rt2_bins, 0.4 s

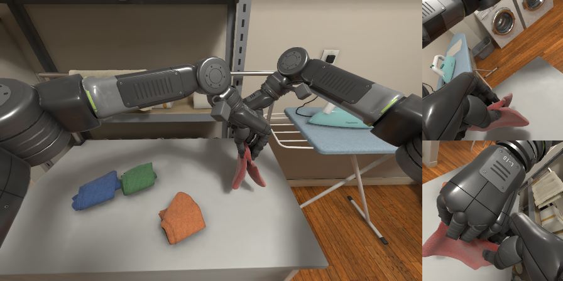R 589 -101 989, 0 2 -100, -2 100 2, 6, tips 17 28 125, 25 49 125, 4 50 126, -12 47 122, -28 88 110. L 498 -104 992, 0 -2 -100, -2 100 -2, 7, tips 13 -29 125, 21 -52 126, 3 -50 127, -12 -49 123, -28 -50 109. Base. Head 0 27. Camera 170 -1 1280, 80 0 -59, 0 -100 0

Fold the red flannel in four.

0 128 128 128 128 128 128 255 128 128 128 128 128 128 128 128 128 128 128 128 128 128 128 128 128 128 128 128 128 255 128 128 128 128 128 128 128 128 128 128 128 128 128 128 128 128 128 128 128 128
